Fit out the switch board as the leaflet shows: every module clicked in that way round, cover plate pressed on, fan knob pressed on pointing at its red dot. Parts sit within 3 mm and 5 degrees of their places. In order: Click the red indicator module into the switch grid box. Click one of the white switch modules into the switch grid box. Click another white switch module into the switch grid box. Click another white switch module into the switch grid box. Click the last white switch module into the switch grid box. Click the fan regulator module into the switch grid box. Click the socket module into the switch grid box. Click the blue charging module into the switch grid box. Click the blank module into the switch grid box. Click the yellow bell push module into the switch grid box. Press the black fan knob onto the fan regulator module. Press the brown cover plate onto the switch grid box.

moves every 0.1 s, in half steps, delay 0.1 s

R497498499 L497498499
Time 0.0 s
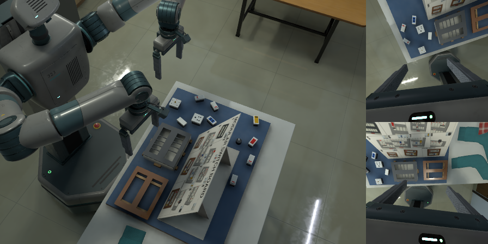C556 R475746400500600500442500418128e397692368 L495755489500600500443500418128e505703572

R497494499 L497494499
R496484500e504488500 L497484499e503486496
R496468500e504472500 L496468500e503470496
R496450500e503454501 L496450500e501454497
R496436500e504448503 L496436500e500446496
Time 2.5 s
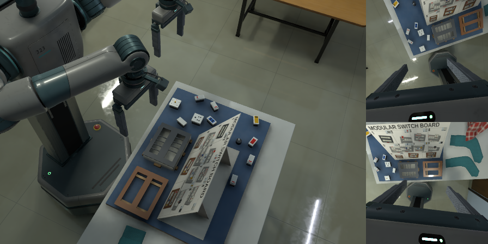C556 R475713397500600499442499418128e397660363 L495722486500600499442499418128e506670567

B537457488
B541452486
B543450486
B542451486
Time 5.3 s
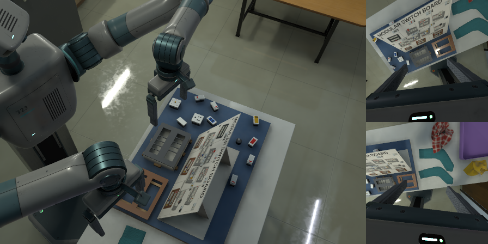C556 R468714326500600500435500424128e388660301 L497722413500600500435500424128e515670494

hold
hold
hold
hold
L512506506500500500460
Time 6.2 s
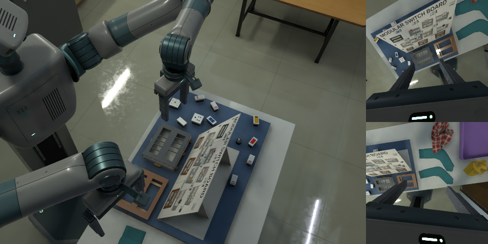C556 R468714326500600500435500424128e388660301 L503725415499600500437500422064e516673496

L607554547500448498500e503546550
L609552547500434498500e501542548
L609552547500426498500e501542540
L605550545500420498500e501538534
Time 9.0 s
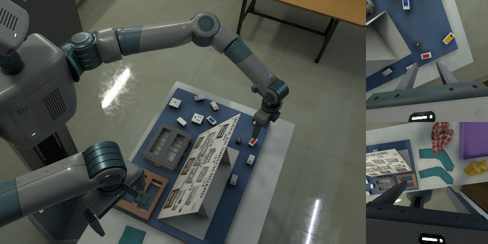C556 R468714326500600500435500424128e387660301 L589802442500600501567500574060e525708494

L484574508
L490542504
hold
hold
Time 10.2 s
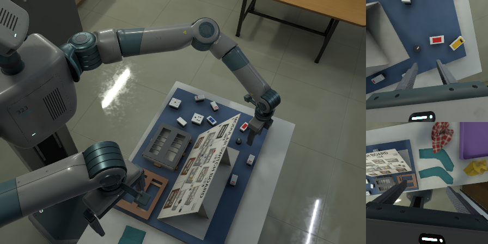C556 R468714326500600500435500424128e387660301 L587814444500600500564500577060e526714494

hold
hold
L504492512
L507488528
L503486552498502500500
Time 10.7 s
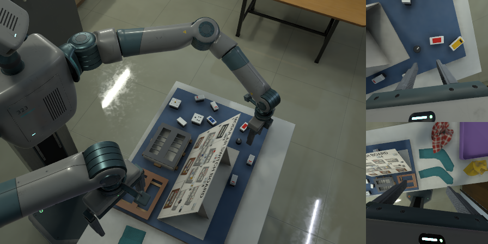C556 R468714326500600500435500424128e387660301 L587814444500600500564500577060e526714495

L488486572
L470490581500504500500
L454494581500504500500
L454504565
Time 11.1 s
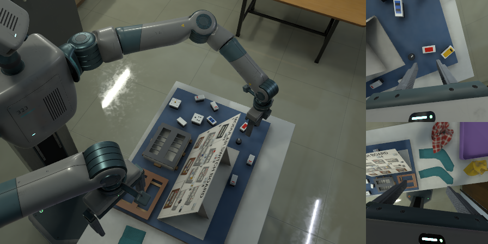C556 R468714326500600500435500424128e387660301 L585812455500600500565500576060e523713504

L463510545
L477508523
hold
hold
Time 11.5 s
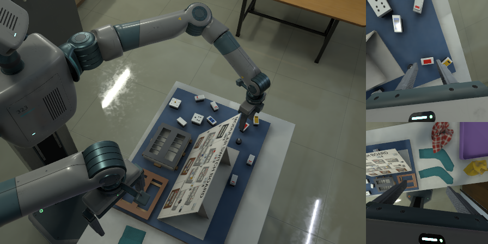C556 R468714326500600500435500424128e387660301 L580814463500600500566500576060e519714514

hold
hold
L498512500
L498526500500500500494
L498538500
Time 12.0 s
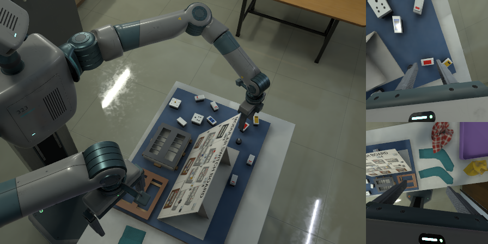C556 R468714326500600500435500424128e387660301 L580814463500600500565500576060e519714514

L498536500
Re506502502 L498526500e504522488
hold
hold
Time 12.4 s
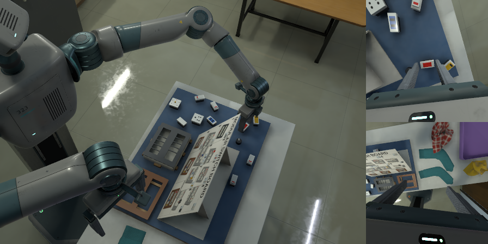C556 R468714326500600500435500424128e387660301 L580821463500600500565500576054e520716512

L498496500500500500478
hold
hold
L496498500
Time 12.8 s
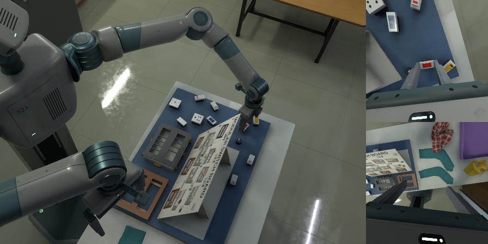C556 R468714326500600500435500424128e387660301 L580821463500600500566500576044e520718512

hold
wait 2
L496480500
L496460500500502498500
L492430502500512498500
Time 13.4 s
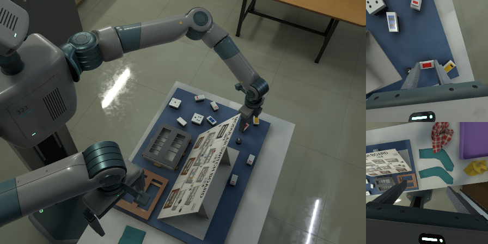C556 R468714326500600500435500424128e387660301 L580821463499600500566500576044e520717512

L480410505500522500500
L448410511500538500500
L416426516500550502500
L387454519500558502500
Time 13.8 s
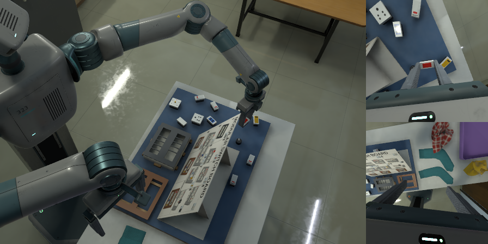C556 R468714326500600500435500424128e387660301 L578809463500600500573500568044e517714519

L374476517500564502500
L370490504500566502500
L368496492500568502500
L371498478500570502500
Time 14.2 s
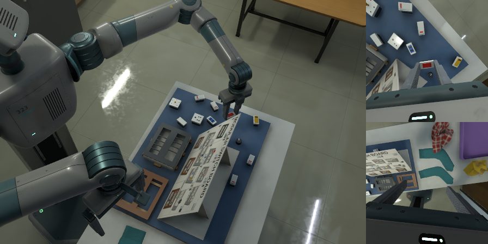C556 R468714326500600500435500424128e387660301 L559803466501600500592499540044e509714532

L371498469500570502500e486502518
L373498459500570502500e496498502
L373498451500568502500e506496490
L373500445500566502500e517494474
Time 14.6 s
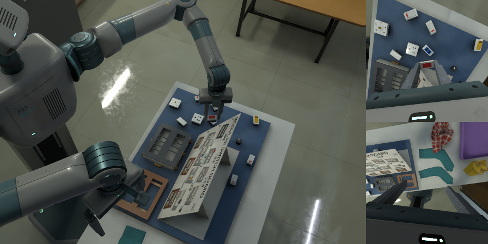C556 R468714326500600500435500424128e388660301 L539803462501600500600499502044e506715537

L376500441500562502500
L382504443500552502500
L391510447500540502500
L415518462500524502500
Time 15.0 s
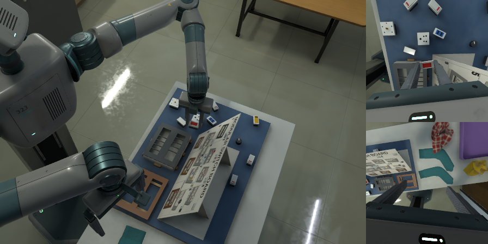C556 R468714326500600500435500424128e388660301 L520804452501600500595500468044e508714534

L441522472
L466518485
hold
hold
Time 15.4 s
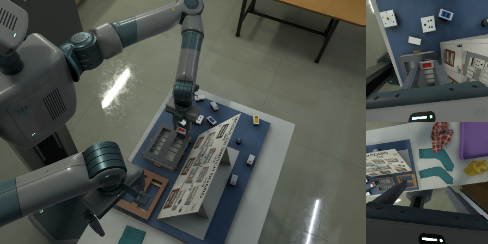C556 R468714326500600500435500424128e388660301 L509807447500600500591500458044e512714528

hold
hold
L498504500
L498512500
L498520500500502498500
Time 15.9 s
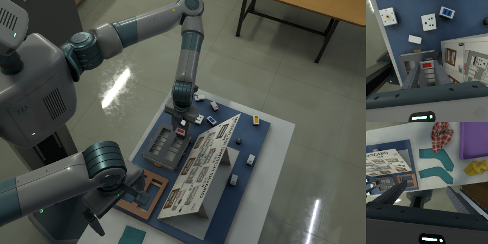C556 R468714326500600500435500424128e388660301 L508808446500600500591500458044e513714527

L498524500
L498526498
L496528500e506502484
L498526500
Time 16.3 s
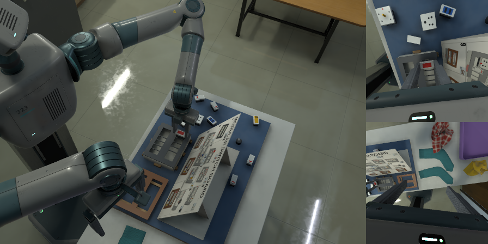C556 R468714326500600500435500424128e388660301 L508812446500600500590500457044e513715526

L498526500
L498522500
L496518500
L496512500
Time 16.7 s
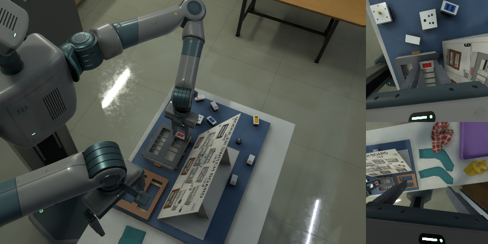C556 R468714326500600500435500424128e388660301 L508816446500600500590500457044e514716525

hold
L498504500
L498498500
hold
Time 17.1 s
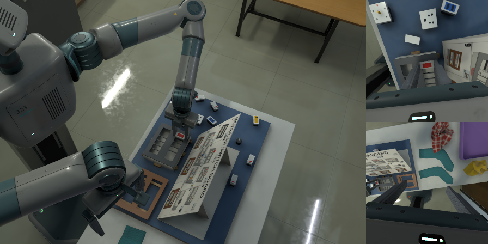C556 R468714326500600500435500424128e388660301 L508816446500600500590500457044e514716524

hold
hold
L496498500500500500516
hold
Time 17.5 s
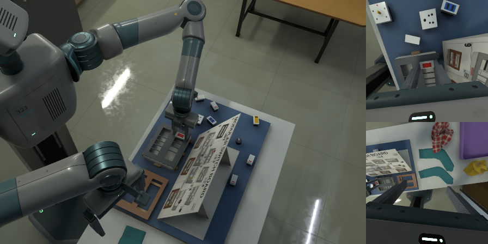C556 R468714326500600500435500424128e388660302 L508816446500600500590500457044e514716525

hold
L498496500
L498494500
L504482506
L512470516500502500500
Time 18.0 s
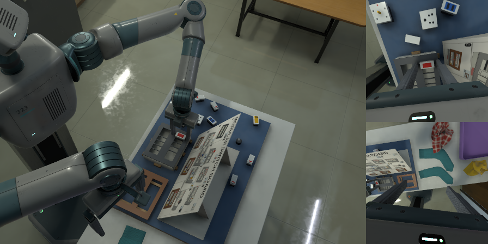C556 R468714326500600500435500424128e388660301 L508816446500600500590500457060e514716525

L533462539500512500500
L552462565500524500500
L572472588500538500500
L585482602500548498500
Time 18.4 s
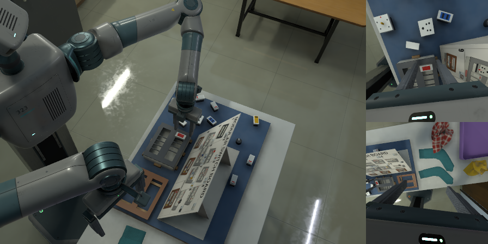C556 R468714326500600500435500424128e388660301 L513811451500600500588500452060e510716532

L591490607500556498500
L593494609500558498500
L593498609500560500500
L591502608502558498500
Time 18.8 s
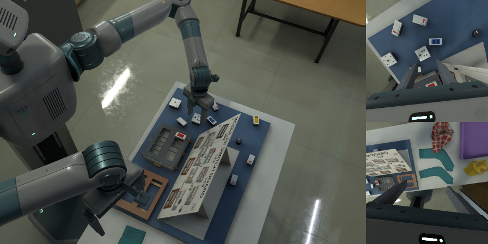C556 R468714326500600500435500424128e388660301 L527809468500600499571500430060e499718545

L587508604502550498500
L579516596502542498500
L560522574502528498500
L541526549
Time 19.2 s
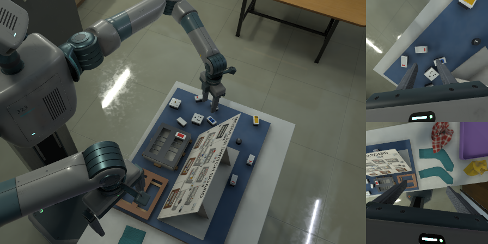C556 R468714326500600500435500424128e388660301 L541811485499600499548500412060e493720551

L519520527
L508510510
hold
hold
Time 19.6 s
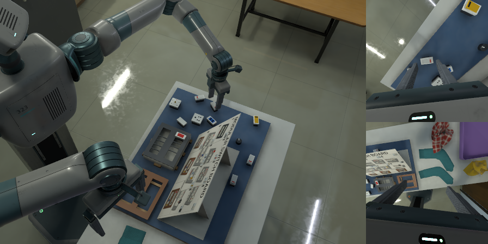C556 R468714326500600500435500424128e387660301 L547814491500600500542500409060e492720551

hold
L496512500
L496526500500502500494
L496536500
L498536500
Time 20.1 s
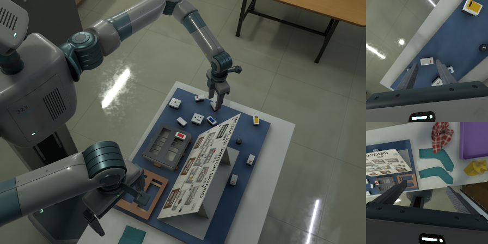C556 R468714326500600500435500424128e388660301 L547816491500600500541500409053e493720551

L498524500
L498512500
hold
L496498500500500500478
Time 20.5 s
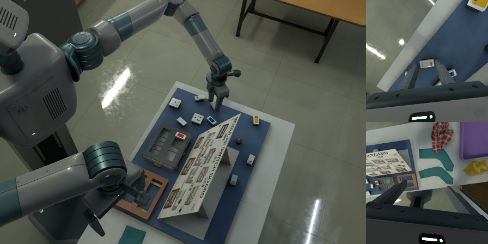C556 R468714326500600500435500424128e388660301 L547821491500600500541500409054e494720550

hold
hold
hold
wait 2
L498480498
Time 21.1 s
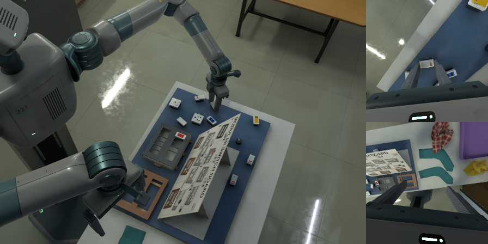C556 R468714326500600500435500424128e388660301 L547821491500600500541500409044e494720550

L494460494500498498500
L482432482500490498500
L467416465500480500500
L446416438500470500500
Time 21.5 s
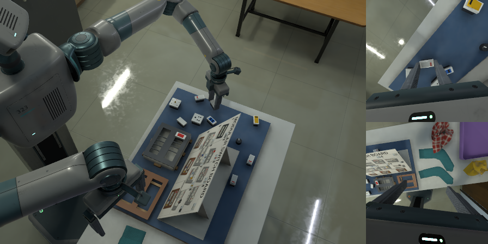C556 R468714326500600500435500424128e388660301 L546815490501600500543500410044e493720551

L426430416500462502500
L415454398500456502500
L407474389500450502500
L405488387498448502500
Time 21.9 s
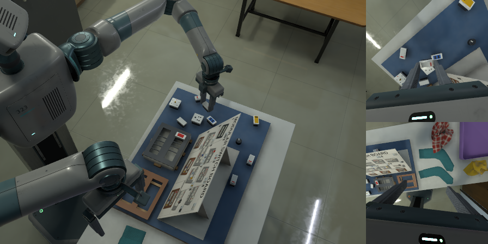C556 R468714326500600500435500424128e388660301 L535805477501600500561500421044e494719550

L401494385498448500500
Re504500502 L401498385498450500500e566486422
L401500385498452500500e573484408
L407504391498460502500e571482400
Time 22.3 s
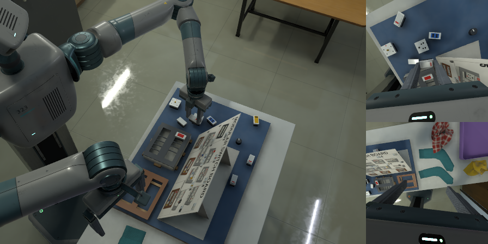C556 R468714326500600500435500424128e388660301 L520804458501600500581500442044e503718541

L415510402500468502500
L434518424500480502500
L451520447
L473516471
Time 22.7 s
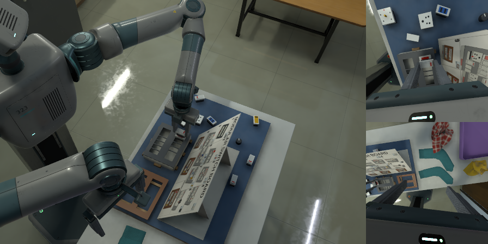C556 R468714326500600500435500424128e388660302 L507806443500600501590500456044e514715525

L484508488498498500500
hold
L496498500
hold
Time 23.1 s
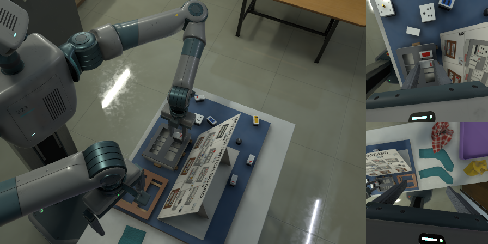C556 R468714326500600500435500424128e388660302 L505808440500600500591500458044e516716521

hold
hold
L500506500
L500514502
L500520502
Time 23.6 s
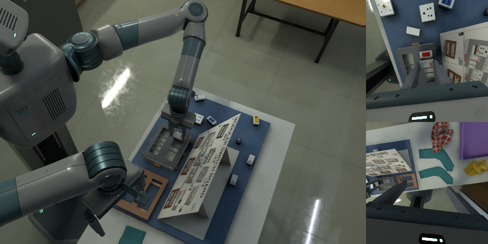C556 R468714326500600500435500424128e387660302 L505808440500600500591500458044e516716521

L498522500
L498524500
L496526500
L498526500
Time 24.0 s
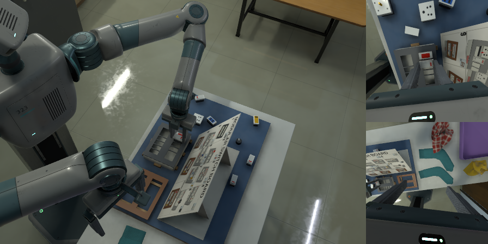C556 R468714326500600500435500424128e387660302 L506812440500600500591500458044e517717520

L498526500
L498524500
L498518500
L498512500
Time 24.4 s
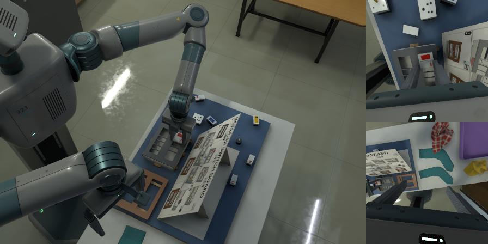C556 R468714326500600500435500424128e387660302 L506816440500600500591500458044e517719519

L498508500
L498504500
L498498500
L498496500
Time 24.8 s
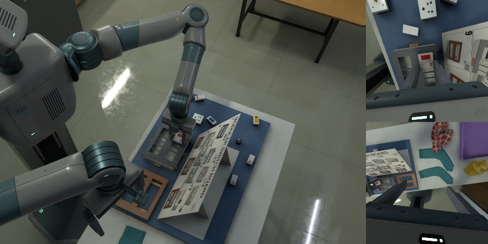C556 R468714326500600500435500424128e388660302 L505816440500600500591500458044e517719519

hold
hold
hold
hold
hold
